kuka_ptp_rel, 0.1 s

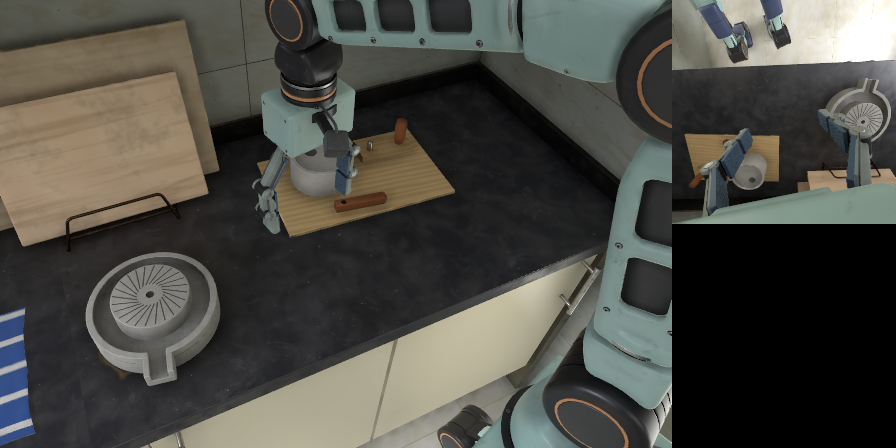R joints -6 8 1 101 0 71 11, 452 55 237, -1 0 -100, 7 100 0, 111. Torso joints 237. Base. Camera 59 394 771, 47 -47 -74, -68 -74 4

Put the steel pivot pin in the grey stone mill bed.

PTP_REL {A1 2.08, A2 2.45, A3 -1.36, A4 -1.75, A5 0.47, A6 -0.54, A7 -2.01}
GRIP(95.2)
